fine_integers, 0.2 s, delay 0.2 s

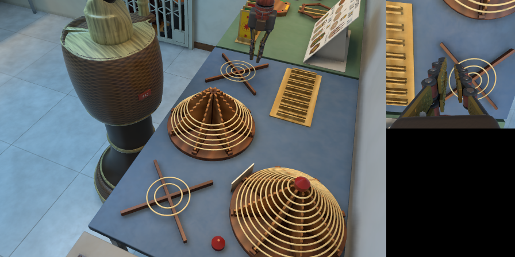R 418 395 179, 0 -1 -100, -85 -52 1, 13. Base. Camera 987 -455 825, -50 46 -73, 67 74 0
41849,39464,17893,27341,-15261,124,1301,0,0,0

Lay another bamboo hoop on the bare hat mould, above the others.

38840,45912,10183,26591,-16698,20,1300,-1,4,1
